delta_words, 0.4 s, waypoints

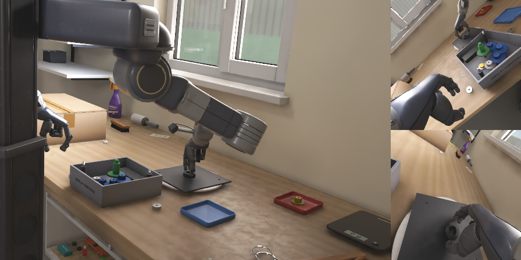R 26 478 1410, 0 100 0, -19 0 98, 51, tips 15 15 124, 24 81 126, 7 81 125, -10 40 65, -21 39 59. L -420 413 1326, -1 100 0, -81 -1 -59, 37, tips 15 -21 124, 24 -73 125, 6 -72 126, -10 -40 66, -21 -39 60. Base. Camera 523, 2 23 97, 100 -9 0

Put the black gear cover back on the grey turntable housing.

R down 8 open 3t500497500i500500499m500501500r500500501l500500501 L right 0 open 1t500500501m500500500r500500500l500500500 B500500500
